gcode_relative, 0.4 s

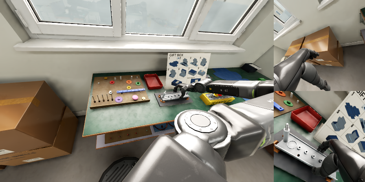R 183 -664 44, 0 0 -100, 84 -54 -1, 53, tips 15 11 124, 24 79 125, 7 79 125, -10 43 56, -22 42 51. L 450 241 248, 0 0 -100, -100 0 0, 96, tips 15 12 123, 21 -106 124, 4 -106 125, -13 -107 122, -28 -104 102. Base. Head -46 41. Camera 121 -62 559, 42 -54 -73, -71 -70 10

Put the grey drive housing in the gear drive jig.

T1 G91 G1 X0.7 Y1.6 Z-2.5 A-0.1 B-0.2 C-0.2 S37.8
